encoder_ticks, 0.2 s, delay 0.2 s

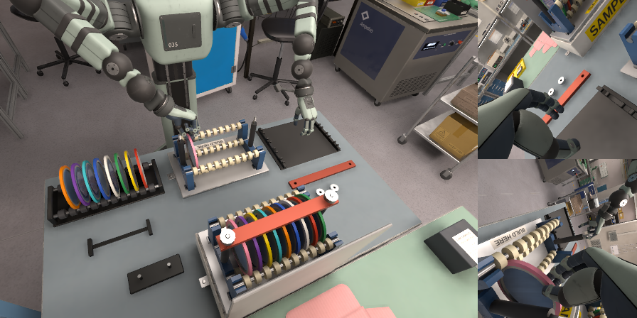R joints 133 35 33 112 7 -17 -106, 494 -97 154, 33 3 -94, -4 100 2, 3, tips 13 31 105, 20 47 106, 5 46 105, -8 35 50. L joints 132 47 31 106 35 10 -38, 552 297 117, 0 -1 -100, -100 0 0, 41, tips 12 -13 104, 20 -66 105, 5 -66 105, -8 -34 55. Torso joints 767. Base. Camera 1041 -228 734, -55 32 -77, 41 91 9
3563,2442,2425,3320,2125,1853,844,3,13,31,105,20,47,106,5,46,105,-8,35,50,3549,2585,2400,3254,2445,2161,1617,41,12,-13,104,20,-66,105,5,-66,105,-8,-34,55,767,0,0,2048

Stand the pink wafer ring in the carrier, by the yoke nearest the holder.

3562,2441,2425,3318,2124,1853,844,5,13,30,105,20,48,106,5,47,105,-8,35,50,3548,2584,2401,3252,2444,2160,1617,42,12,-13,104,20,-66,105,5,-66,105,-8,-34,55,767,0,0,2048
